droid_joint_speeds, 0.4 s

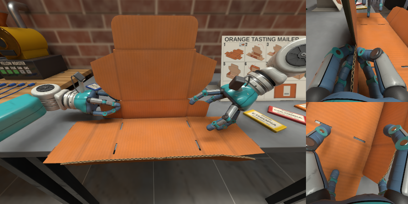R joints 30 50 -36 109 81 -66 61, 416 -170 834, 8 62 -78, 96 -26 -12, 108, tips 0 -61 123, 61 0 123, 0 61 123, -62 0 123. L joints 22 24 -15 78 109 -75 50, 457 125 842, 1 -99 -16, -70 -12 70, 0, tips 0 5 122, 8 0 123, 0 -9 122, -6 0 123. Torso joints 432. Base. Head 0 33. Camera 166 0 1045, 84 0 -54, 0 -100 0

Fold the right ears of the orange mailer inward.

[0.05, -0.05, -0.03, -0.18, 0.08, -0.03, -0.22, 0.14, 0.000, 0.000, 0.000, 0.000, 0.000, 0.000, 0.000, 0.000, 0.000, 0.004, 0.000, 0.000, 0.00, 0.00, 0.00, -0.01, 0.00, 0.00, 0.00, 1.00, 0.000, 0.000, 0.000, 0.000, 0.000, 0.000, 0.000, 0.000, 0.000, 0.000, 0.002, 0.000, 0.000, 0.000, 0.000, 0.000, 0.00, 0.00]
